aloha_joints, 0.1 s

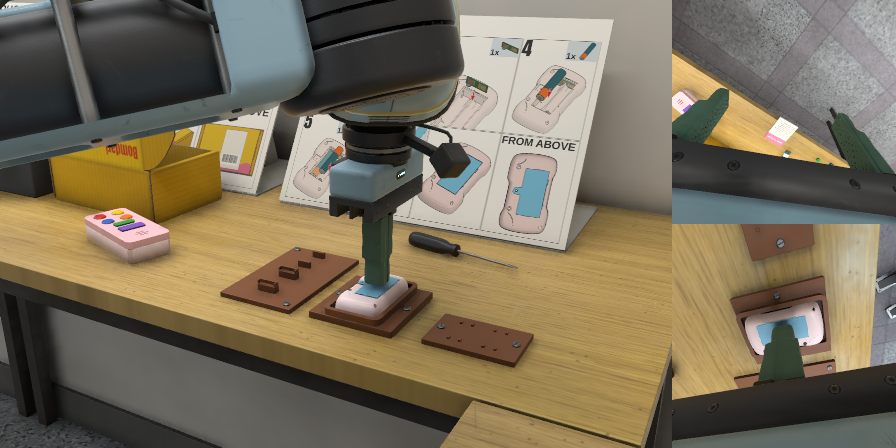R joints -14 106 32 87 102 -76 -60, 472 -567 842, 0 1 -100, -91 42 0, 0. L joints 150 9 -86 89 -62 98 -97, 431 -22 1072, 0 0 -100, 0 100 0, 110. Torso joints 331. Camera -213 -596 1145, 93 10 -34, 10 -100 -1
[2.626, 0.158, -1.502, 1.558, -1.081, 1.712, -1.689, 1.00, -0.241, 1.847, 0.563, 1.518, 1.787, -1.327, -1.042, 0.00, 0.331]

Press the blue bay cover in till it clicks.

[2.626, 0.158, -1.502, 1.558, -1.081, 1.712, -1.689, 1.00, -0.247, 1.851, 0.564, 1.513, 1.790, -1.321, -1.043, 0.01, 0.331]
